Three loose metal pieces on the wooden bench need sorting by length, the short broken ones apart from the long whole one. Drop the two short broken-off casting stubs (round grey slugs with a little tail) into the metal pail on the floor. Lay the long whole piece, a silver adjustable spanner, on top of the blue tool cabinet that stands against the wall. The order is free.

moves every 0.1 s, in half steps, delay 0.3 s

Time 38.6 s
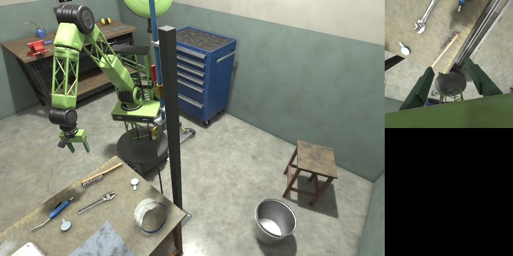C541 R347725443500600501400500496072e362574516

R481548406497490501500
R481548406497490501500
R479550405498492499500
R482550404498492499500
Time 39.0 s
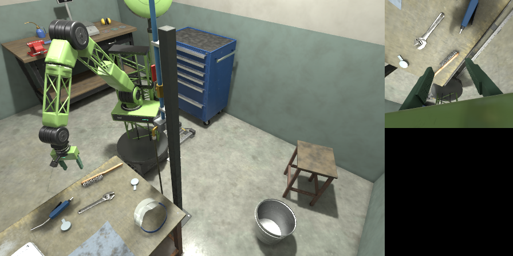C541 R342735422500600501401500489072e358587498

R481552406499492502500
R482554409499492502500
R483556416498492499500
R485554426498492499500
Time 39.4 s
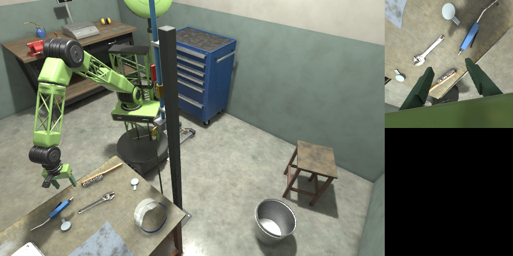C541 R338747398500600501402500481072e354605477

R489550446497492501500
R493544465497494501500
R495526482
R499512493500498500500
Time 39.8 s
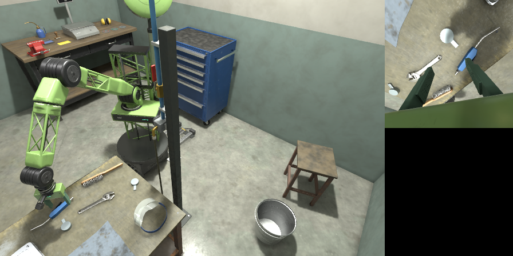C541 R334758382500600501403500476072e351617466

hold
hold
hold
R500500500
